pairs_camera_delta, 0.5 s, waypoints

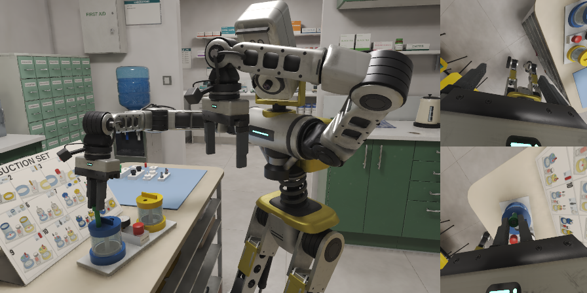R -319 149 811, -6 99 8, -89 -10 44, 19. L 10 18 677, 1 97 25, -53 -21 82, 110. Base. Camera 520, -1 -97 -25

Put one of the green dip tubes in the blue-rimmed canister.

R: position x=+0 y=+14 z=+4 rotation rx=+0.0 ry=+0.0 rz=+0.0 grip=-19 | L: position x=-1 y=+0 z=+0 rotation rx=+0.0 ry=+0.0 rz=-0.1 | base forward=+0 left=+0 turn_left=+0.0
